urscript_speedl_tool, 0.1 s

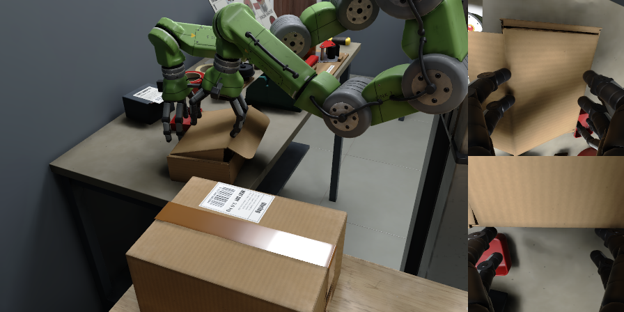R -171 600 1078, 5 100 -2, -26 0 -97, 116, tips 19 -66 147, 18 66 147, -18 66 147, -18 -66 147. L -70 525 951, -22 97 6, -94 -23 25, 84, tips 18 51 147, 18 -49 147, -18 -48 147, -18 51 147. Base. Camera 665, -3 55 84, 100 5 0

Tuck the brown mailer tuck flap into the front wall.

speedl(in_tool([-0.004, 0.000, 0.002, 0.00, 0.00, 0.00]), a=5) # right
rq_move(20) # right
set_thumb([0.000, 0.000, 0.000]) # right
set_index([0.000, 0.000, 0.000]) # right
set_middle([0.000, 0.000, 0.000]) # right
set_ring([0.000, 0.000, 0.000]) # right
speedl(in_tool([0.001, -0.113, -0.051, -0.15, 0.05, 0.02]), a=5) # left
rq_move(77) # left
set_thumb([0.000, 0.000, 0.000]) # left
set_index([0.000, 0.000, 0.000]) # left
set_middle([0.000, -0.012, -0.008]) # left
set_ring([0.000, 0.000, 0.000]) # left
set_base([0.000, 0.000, 0.00])
